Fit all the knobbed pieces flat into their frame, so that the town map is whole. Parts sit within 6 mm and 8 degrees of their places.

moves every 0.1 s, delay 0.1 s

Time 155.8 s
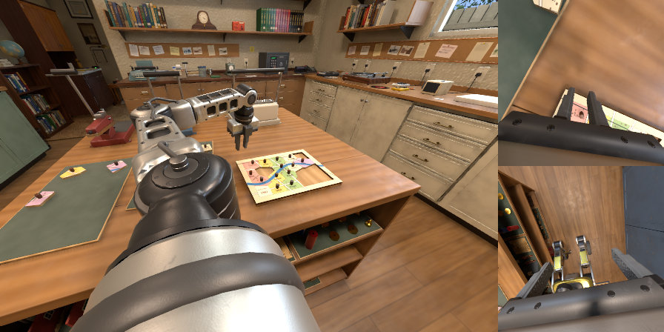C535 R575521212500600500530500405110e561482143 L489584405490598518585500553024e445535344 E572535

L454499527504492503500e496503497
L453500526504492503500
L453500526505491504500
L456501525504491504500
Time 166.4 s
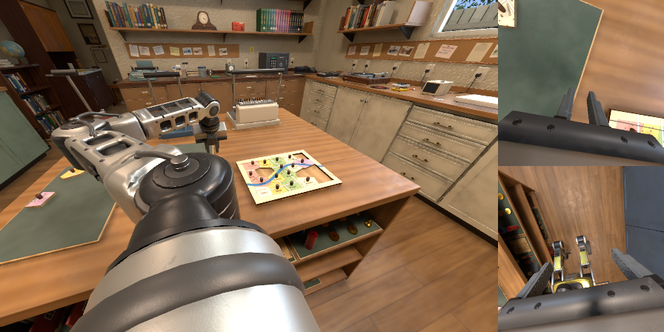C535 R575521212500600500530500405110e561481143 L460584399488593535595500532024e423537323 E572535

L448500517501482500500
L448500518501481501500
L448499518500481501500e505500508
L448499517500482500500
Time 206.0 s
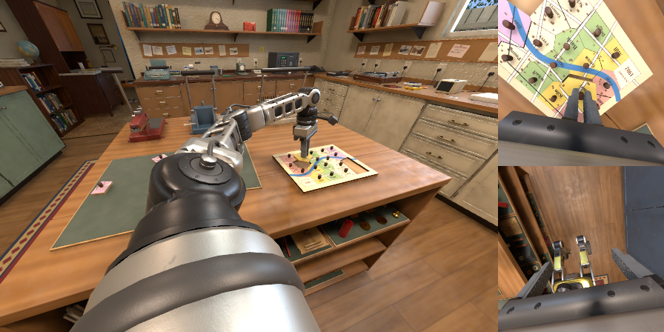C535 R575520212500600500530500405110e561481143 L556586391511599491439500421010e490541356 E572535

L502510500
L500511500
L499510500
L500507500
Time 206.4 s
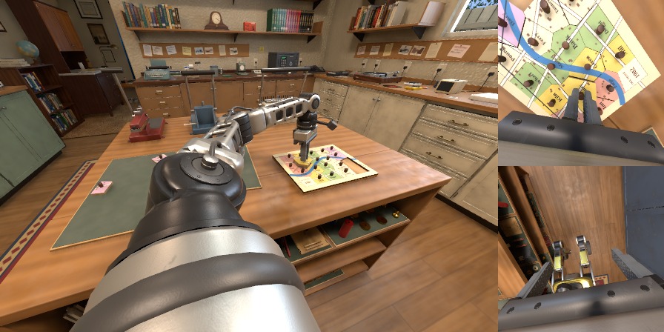C535 R575520212500600500530500405110e561481143 L556591391510599491439499421010e491543355 E572535

L500506500
L500506500
L501505500
L502504500
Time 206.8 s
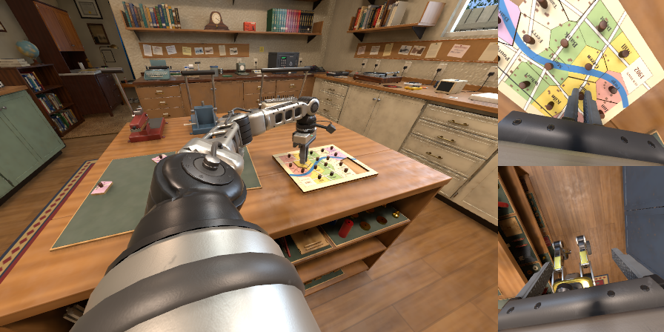C535 R575520212500600500530500405110e561481143 L556594391511599491439499421010e491544355 E572535

L501503500
hold
hold
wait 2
L500501500500500500514
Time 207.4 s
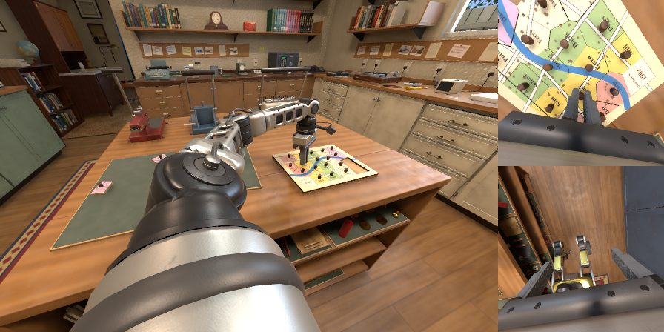C535 R575520212500600500530500405110e561481143 L556595391511599491439499421010e491544355 E572535

hold
hold
hold
L500497500
L500493500
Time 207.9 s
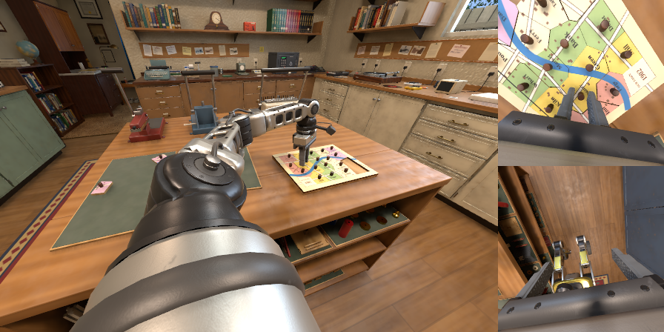C535 R575520212500600500530500405110e561481143 L556595391511599491439499421024e491544355 E572535

L498488500500501500500
L496483500500502500500
L489482500500506500500
L479484501500511499500
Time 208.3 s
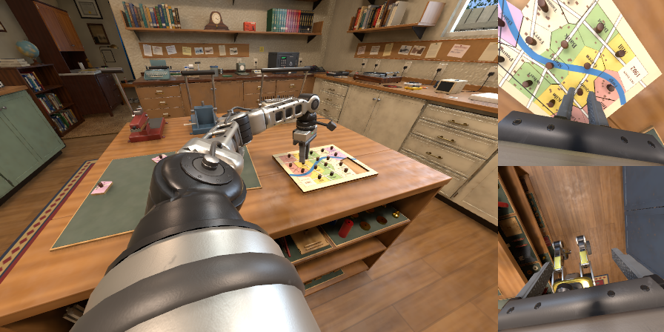C535 R575520212500600500530500405110e561481143 L556590391510599491437499422024e490543355 E572535

L467488502500516499500
L457493503499521500500
L451497503499525500500
L448499504499527499500
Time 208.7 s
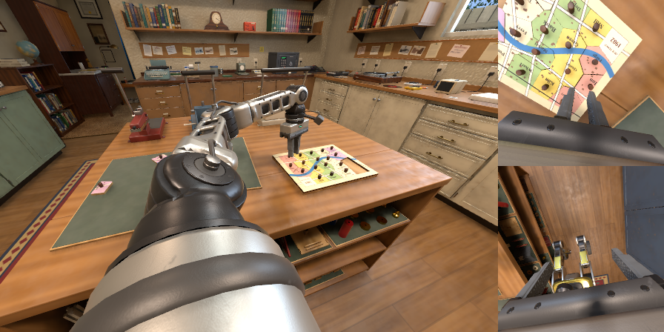C535 R575520212500600500530500405110e561481143 L542584392509599488421500439024e479539356 E572535

L446499504498527499500
L446500503498527500500
L447500503499528500500
L447500504499528500500
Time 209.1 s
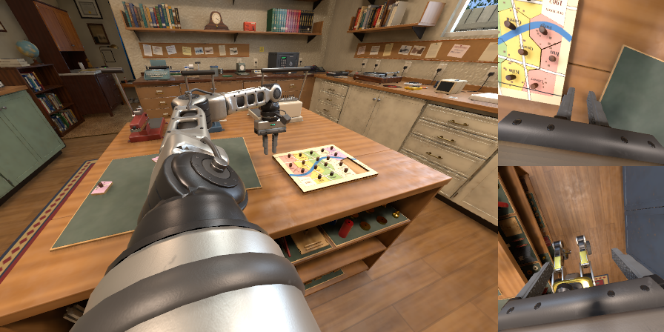C535 R575520212500600500530500405110e561481143 L518584393504599484403500476024e463531353 E572535

L446500504499528500500e477487490
L446500504499528501500
L446500504499528501500
L446500504498527501500
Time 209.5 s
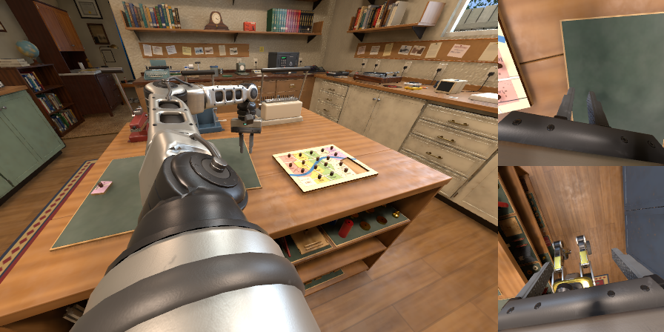C535 R575520212500600500530500405110e561481143 L495584395497598482402500518024e452524348 E572535

L446500505498527501500
L446500505499528501500
L446499505499528501500
L446499505499528501500
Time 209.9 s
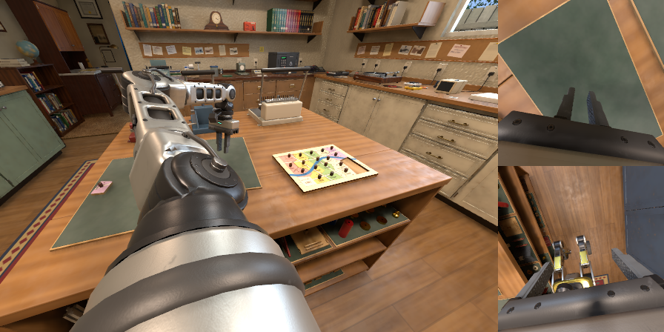C535 R575520212500600500530500405110e561481143 L470584397489598483417500556024e445519343 E572535

L446500505499528501500
L447500505500528501500
L447500506500528501500
L446500506499528502500
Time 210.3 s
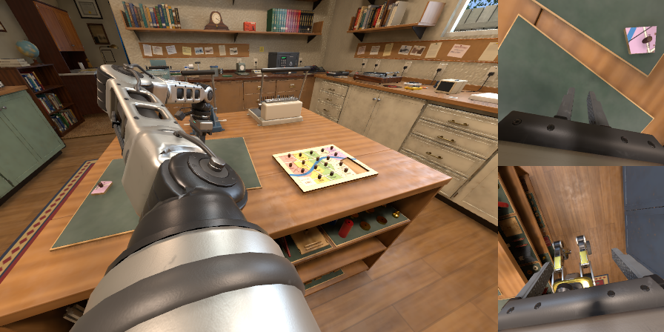C535 R575520212500600500530500405110e561481143 L446584399481598488448500585024e439517337 E572535

L446500506499527502500
L447499506500527502500
L451501505500526501500
L456503505500524501500
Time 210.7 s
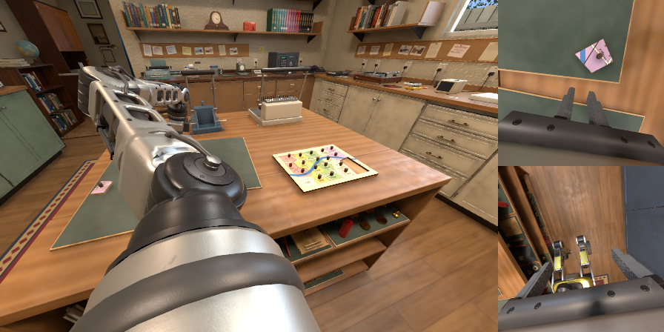C535 R575520212500600500530500405110e561481143 L423584402476597497487500599024e434518333 E572535

L465505504500519502500
L475506503500514501500
L484506502500509501500
L491506501500505501500
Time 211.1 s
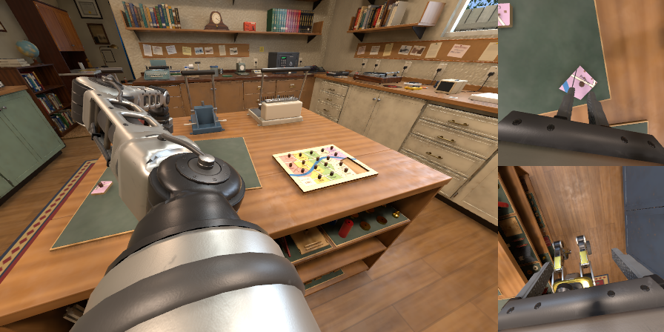C535 R575520212500600500530500405110e561481143 L407586404475597504516501599024e431521331 E572535

L496504501
L499502501
hold
hold
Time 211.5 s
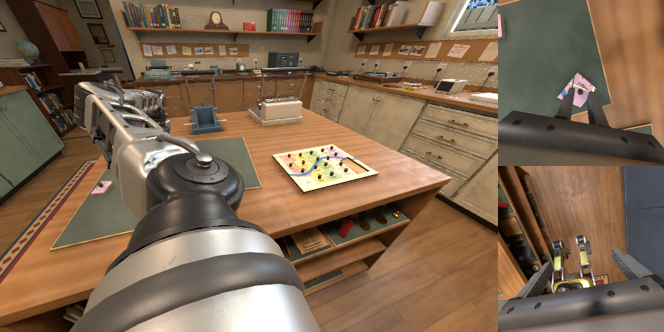C535 R575520212500600500530500405110e561481143 L404588404474597505521501598024e431523332 E572535

hold
L500506500
L500511500501501500500
L500514501
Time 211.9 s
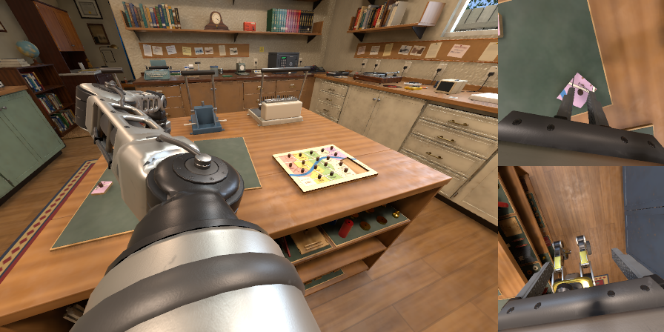C535 R575520212500600500530500405110e561481143 L404590404474597505521501598024e431523332 E572535

L500514500
L500510500
L500506500500500499476
hold
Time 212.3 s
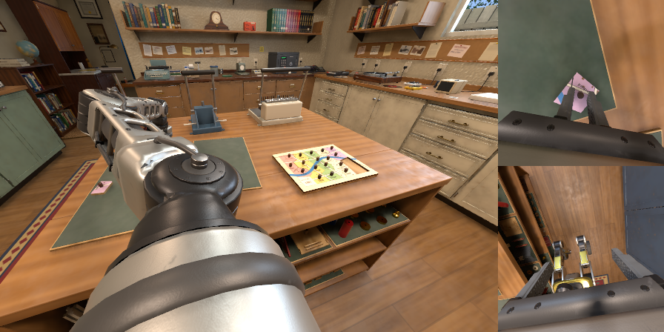C535 R575520212500600500530500405110e561481143 L404595405475597506521500598024e431526332 E572535

L500501500
hold
L500500500
L500497500
L500492500500499500500
L502486499500498500500
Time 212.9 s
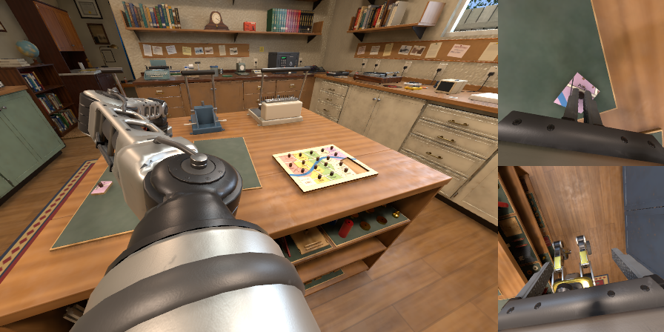C535 R575520212500600500530500405110e561481143 L404595405475597506521500598010e431526332 E572535

L507481498500497500500
L517481497500493500500
L527484495500487500500
L537490493500481500500
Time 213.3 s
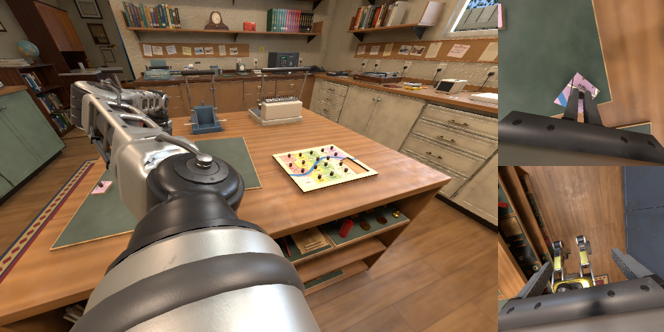C535 R575520212500600500530500405110e561481143 L408587404475597504515499599010e430522331 E572535

L546496491500477500500
L552499490499476500500
L554500490499475500500
L554501490500473499500
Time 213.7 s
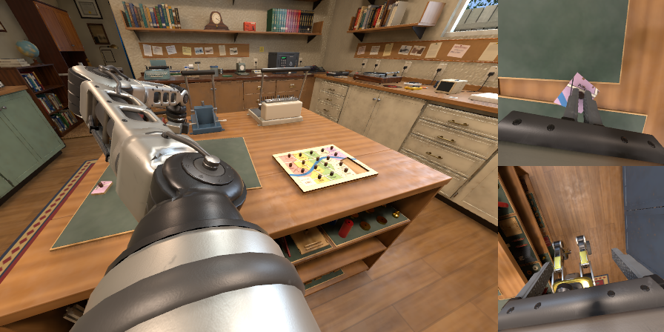C535 R575520212500600500530500405110e561481143 L427584400474597496483500599010e433516332 E572535

L555501489500473499500
L554500489500474500500
L554500490500474500500
L555500490500473499500
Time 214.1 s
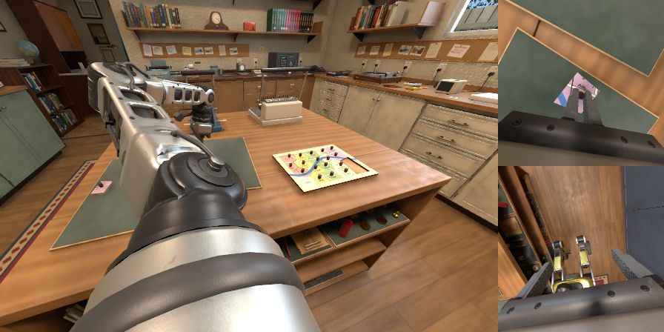C535 R575520212500600500530500405110e561481143 L451585395478597486446499584010e438516337 E572535

L555500490500473499500
L555500490500474500500
L555501491500474500500
L555501491500473500500
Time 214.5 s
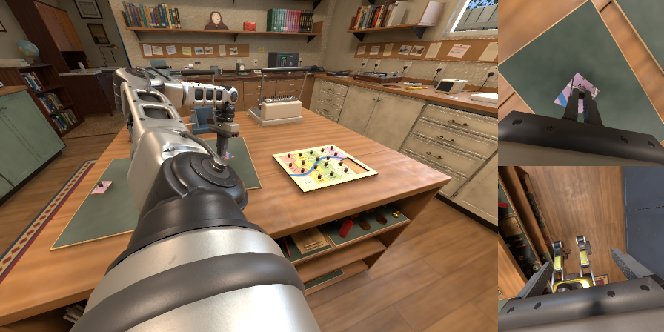C535 R575520212500600500530500405110e561481143 L476584391485597479417499556010e445519343 E572535

L555500490500473499500
L555500491500474499500
L555500491500474500500
L555500491500474500500
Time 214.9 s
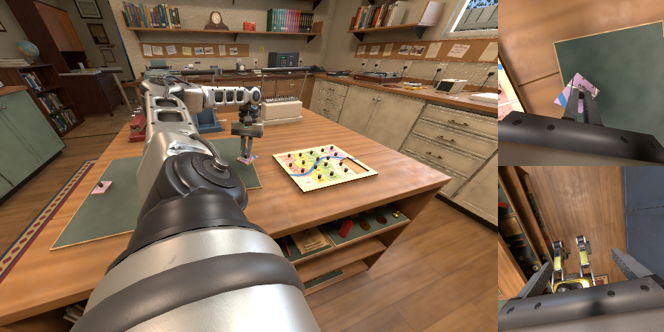C535 R575520212500600500530500405110e561481143 L500585386495597475402500520010e453524348 E572535

L555500492500474499500
L555500492500473499500
L555500492500473500500
L555500492500474500500
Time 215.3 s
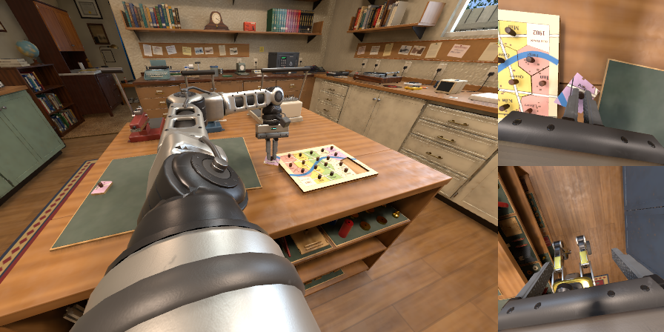C535 R575520212500600500530500405110e561481143 L525585382505597474402500480010e464531353 E572535

L554500492500474500500
L549500493501476500500
L542500495501480500500
L532500496500485499500
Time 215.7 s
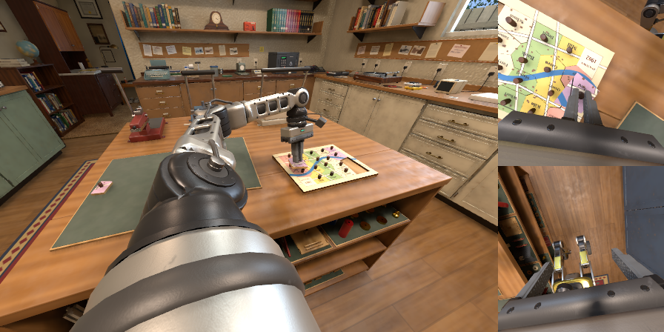C535 R575520212500600500530500405110e561481143 L548585379513597478417499445010e478539356 E572535

L522500497500489499500
L512500499500493500500
L506500499500497500500
hold
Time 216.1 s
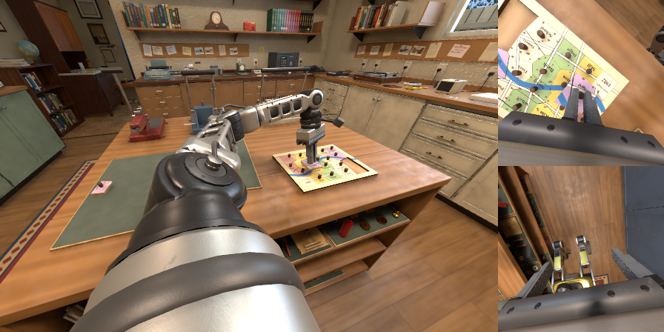C535 R575520212500600500530500405110e561481143 L559585377517597481428500431010e485542356 E572535

hold
L500500500
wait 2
B507500500
B521500500
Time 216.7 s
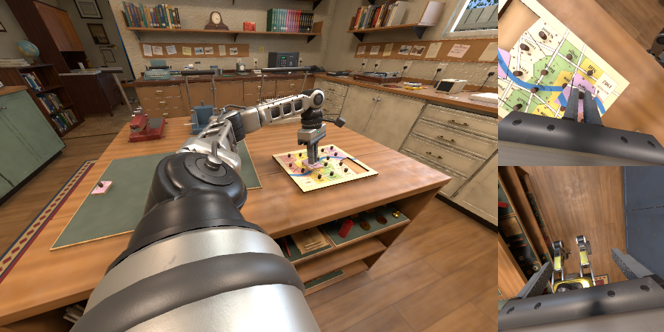C535 R575520212500600500530500405110e561481143 L559584377518597481428500430010e486542356 E572535

B535500500
B547500500
B555500500
B559500500
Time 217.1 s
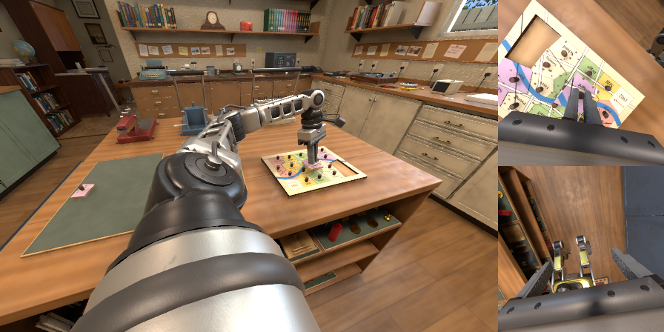C535 R575520212500600500530500405110e558481142 L559584377518597481428500430010e483542355 E572535

B558500500
B553500500
B544500500
B532500500
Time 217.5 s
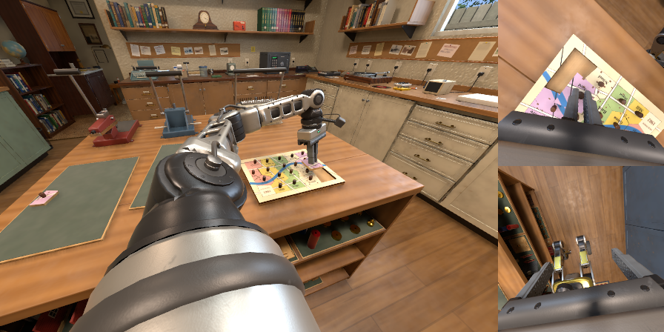C535 R575520212500600500530500405110e558481142 L559585377518597481428500430010e483542355 E572535

B518500500
hold
hold
hold
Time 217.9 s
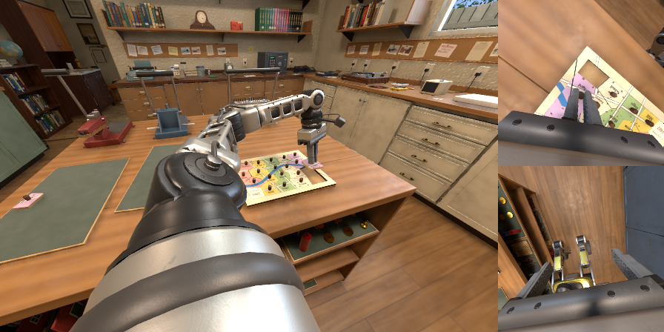C535 R575520212500600500530500405110e561481143 L559585377518597481428500430010e486542356 E572535

hold
hold
hold
hold
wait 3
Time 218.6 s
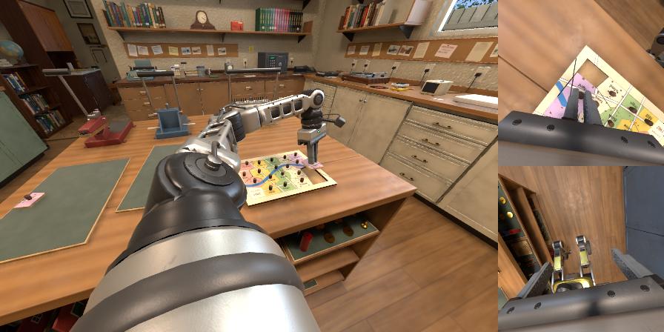C535 R575520212500600500530500405110e561481143 L559585377518597481428500430010e486542356 E572535

hold
L500502500
L500504500
L500507501
L500509501
L500510500
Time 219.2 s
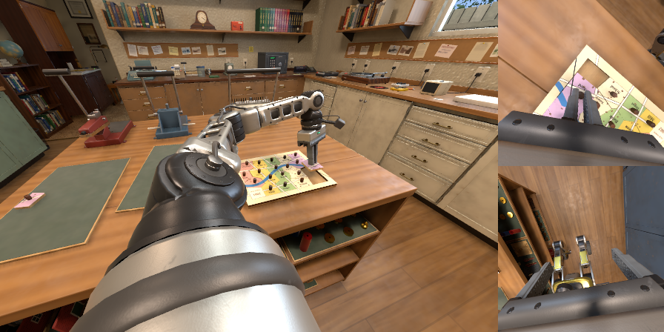C535 R575520212500600500530500405110e561481143 L559586378518597481428500430010e485542356 E572535

L501510500
L501510500
L500509500
L500506500
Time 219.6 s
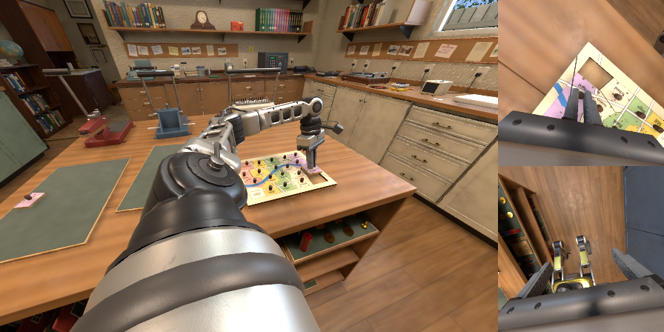C535 R575520212500600500530500405110e561481143 L560591378518597481428500430010e485544355 E572535

L500505500
L500505501
L500504501
L500503500
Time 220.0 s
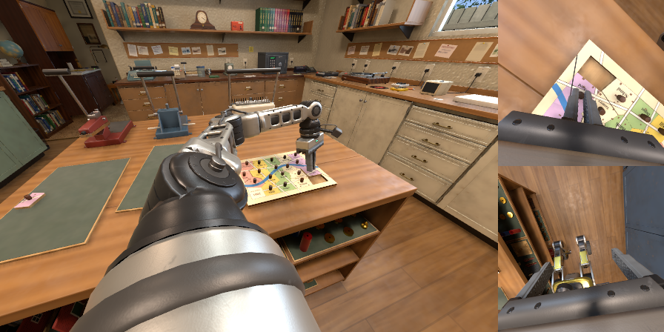C535 R575520212500600500530500405110e561481143 L560593378518597481428500430010e485544355 E572535

L501502500
hold
hold
L500501500500500499514
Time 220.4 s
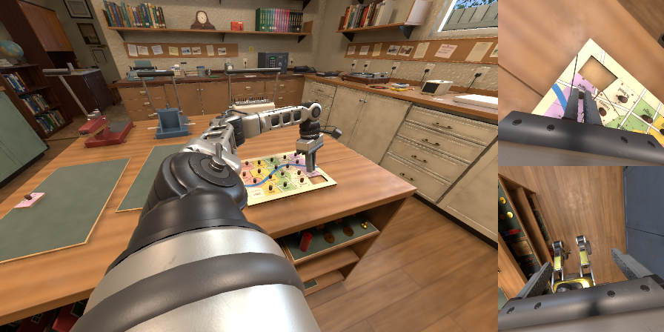C535 R575520212500600500530500405110e561481143 L560594378518597481428500430010e486544355 E572535

hold
hold
hold
L500497500
L500493500
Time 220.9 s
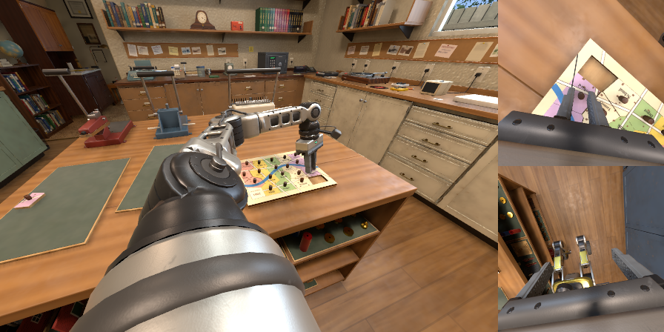C535 R575520212500600500530500405110e561481143 L560594378518596481428500430024e485544355 E572535

L499488500
L496483500500501500500
L488484500500504501500
L478489500500507500500
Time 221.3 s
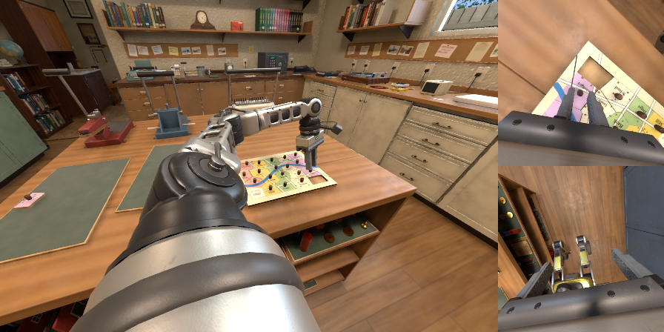C535 R575520212500600500530500405110e561481143 L559589378518596481428500431024e485543356 E572535

L467494500500510500500
L456497500500514500500
L450499500500517500500
L447500500500517500500
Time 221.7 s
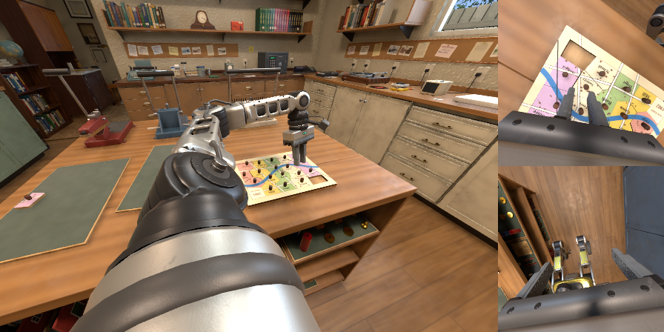C535 R575520212500600500530500405110e561481143 L545586378515597479418500443024e473537355 E572535

L446500500499517500500
L445500501499518501500
L445500501500518501500e471478485
L445500500500518500500
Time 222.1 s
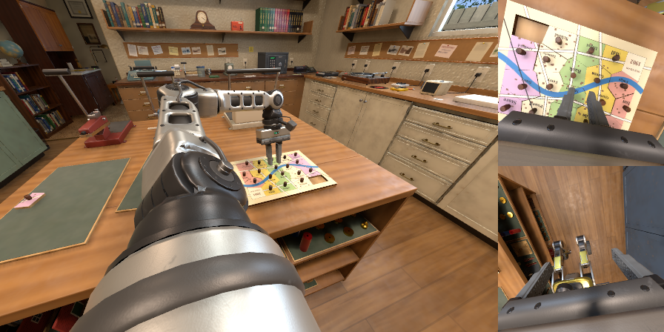C535 R575520212500600500530500405110e561481143 L521586378509597475406500466024e457525350 E572535

L445500500500518500500
L445500501500518500500
L445500501499518500500
L445500501499518501500
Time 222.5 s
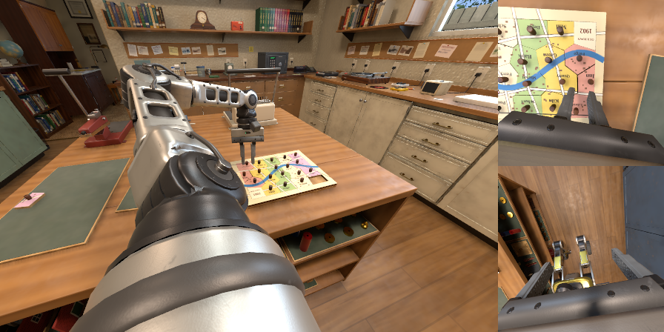C535 R575520212500600500530500405110e561481143 L496586378502597474400501493024e446516342 E572535

L445500501500518501500
L445500501500518500500
L445500501500518500500
L446500502500518501500
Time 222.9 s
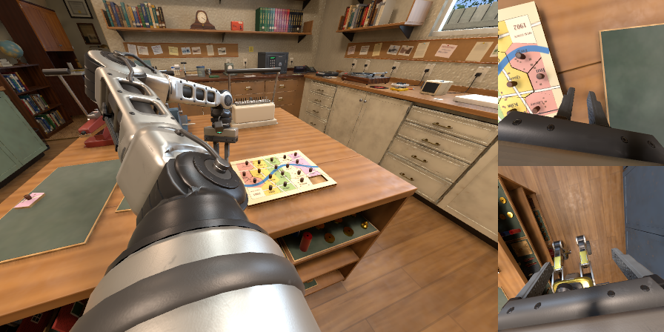C535 R575520212500600500530500405110e561481143 L472586379495596474402501520024e438511335 E572535

L449499502500517501500
L455499501500515500500
L463500501500512500500
L473500501500509500500
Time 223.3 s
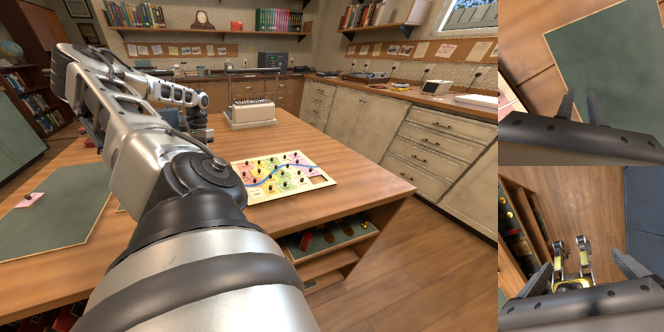C535 R575520212500600500530500405110e561481143 L449586379489597476410500544024e432510328 E572535

L483500500500505501500
L491500500500503501500
L496500500
hold
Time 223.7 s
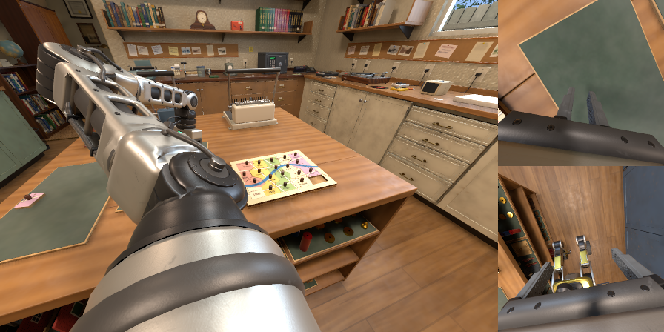C535 R575520212500600500530500405110e561481143 L441586380486596477415500552024e430510326 E572535

hold
hold
B497500500
B492500500
B484500500
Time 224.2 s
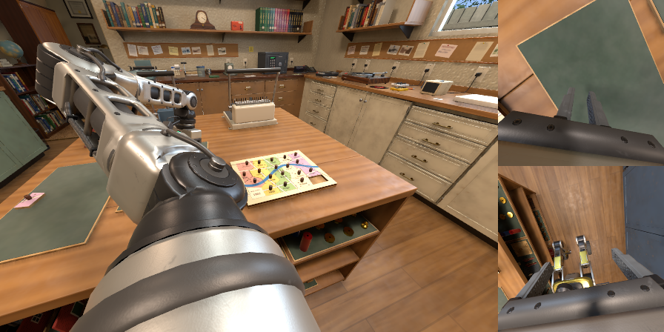C535 R575520212500600500530500405110e560481143 L440586379486596477415500553024e430510326 E572535

B475500500
B466500500
B459500500
B452500500
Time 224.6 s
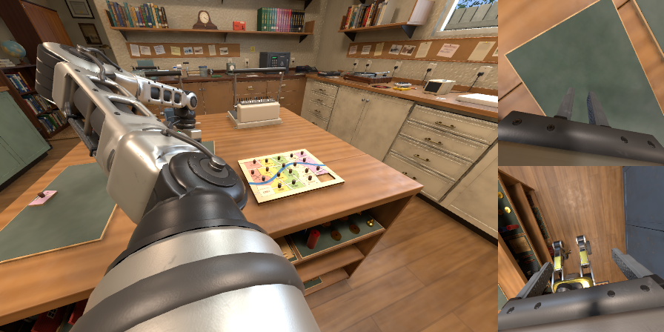C535 R575520212500600500530500405110e561481143 L440586379486596477415500553024e430510326 E572535

B447500500
B442500500
B438500500
B434500500
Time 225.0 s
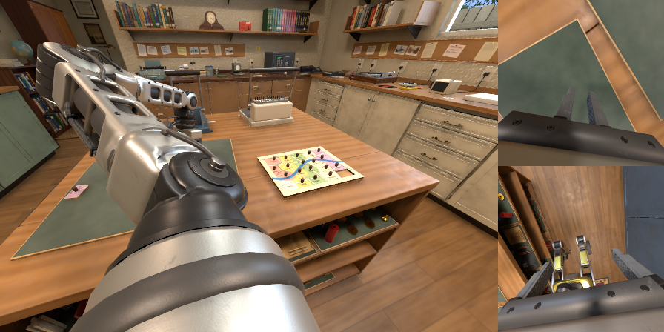C535 R575520212500600500530500405110e561481143 L440586379486596477415500553024e430510326 E572535

B432500500
B432500500
B432500500
B433500500
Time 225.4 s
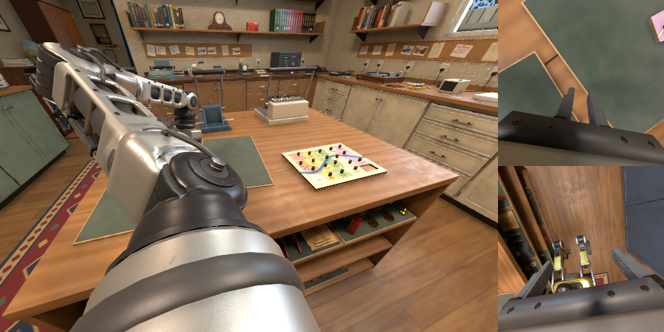C535 R575520212500600500530500405110e561481143 L441586380486596477415500553024e430510326 E572535

B435500500
B439500500
B444500500
B449500500
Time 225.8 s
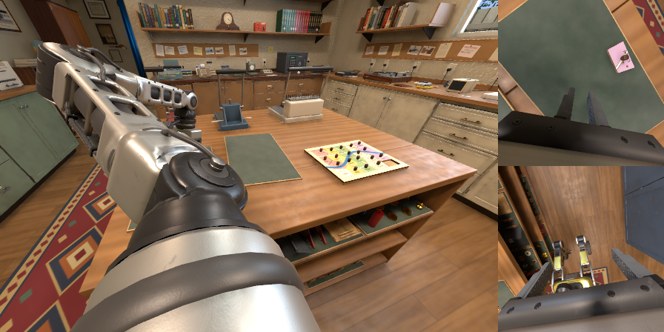C535 R575520212500600500530500405110e561481143 L441586380486596477415500553024e430510326 E572535

B455500500
B461500500
B469500500
B477500500
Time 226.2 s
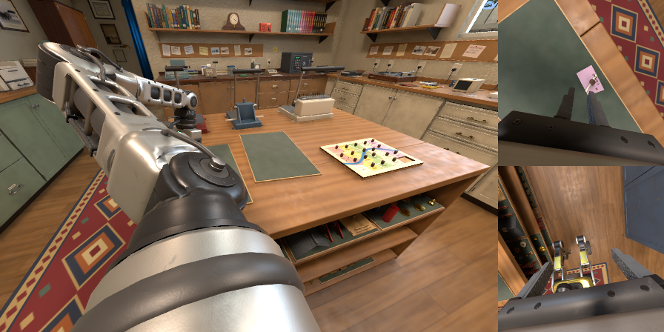C535 R575520212500600500530500405110e561481143 L441586380486596477415500553024e430510326 E572535

B486500500
B494500500
hold
hold
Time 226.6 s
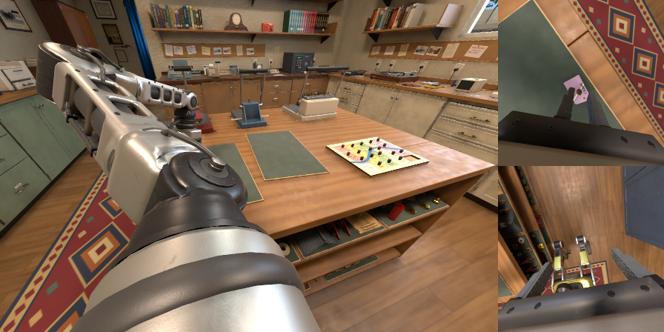C535 R575520212500600500530500405110e561481143 L441586380486596477415500553024e431510326 E572535

hold
hold
hold
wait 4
L500507500
